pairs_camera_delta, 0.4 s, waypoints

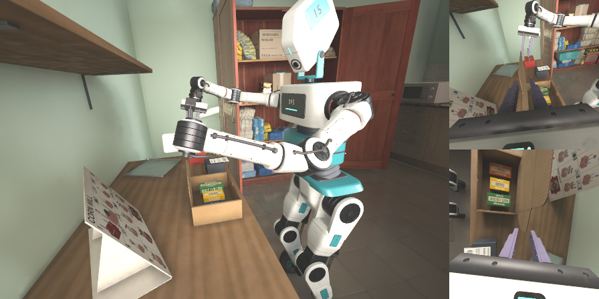R -178 -78 1026, -17 98 9, -97 -16 -17, 32. L -119 -15 663, -19 4 98, 97 -12 19, 30. Base. Camera 1296, -6 -95 -30

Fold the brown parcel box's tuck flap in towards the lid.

R: position x=-15 y=+2 z=-1 rotation rx=-1.0 ry=-4.2 rz=-0.3 grip=-3 | L: position x=-14 y=+2 z=+2 rotation rx=-1.0 ry=+1.9 rz=+0.4 | base forward=+0 left=+0 turn_left=+0.0
